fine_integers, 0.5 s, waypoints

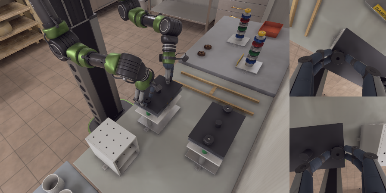R 496 -116 209, 0 -1 -100, 1 -100 1, 32, tips 0 -26 144, 12 23 146, -12 23 146. L 494 54 207, -1 1 -100, 48 -88 -2, 32, tips 0 26 144, 12 -22 146, -12 -23 146. Base. Camera 870 -500 800, -48 48 -73, 77 64 -9
49559,-11646,20874,31313,152,-41,3236,0,-2629,14436,1152,2325,14650,-1151,2309,14606,49443,5406,20723,-30285,-7765,69,3163,0,2612,14405,1152,-2205,14606,-1151,-2317,14615,0,0,0

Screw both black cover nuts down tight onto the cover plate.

49576,-11573,21008,30429,7886,-65,3194,0,-2522,14392,1151,2306,14645,-1151,2339,14612,49611,5256,20837,-27656,-15068,-13,3037,0,2512,14384,1152,-2183,14596,-1151,-2303,14607,21,-1,1
